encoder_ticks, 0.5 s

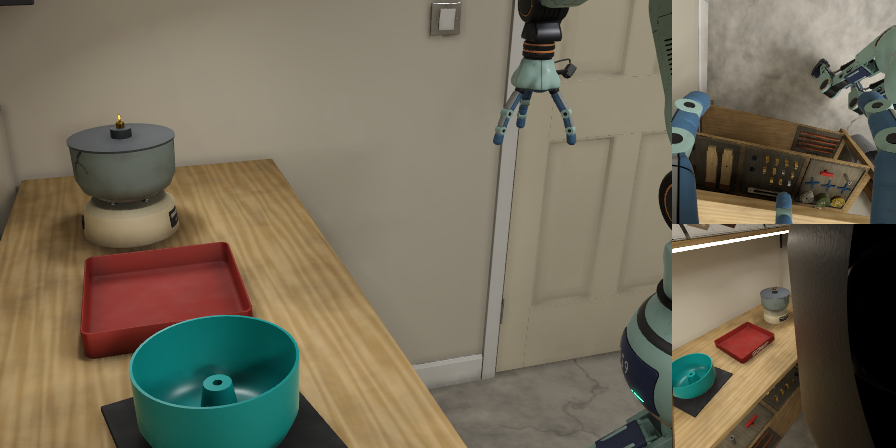R joints 70 6 106 11 65 -165, 148 -389 194, 0 0 -100, 0 100 0, 142, tips 0 -82 147, 71 41 147, -71 41 147. Torso joints 209. Base. Camera 520 1027 585, 1 -92 -38, -100 -1 0
2847,2120,3253,2169,2783,176,142,0,-82,147,71,41,147,-71,41,147,209,0,0,2048

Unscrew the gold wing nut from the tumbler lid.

2847,2122,3252,2169,2783,176,142,0,-82,147,71,41,147,-71,41,147,209,64,-78,2089
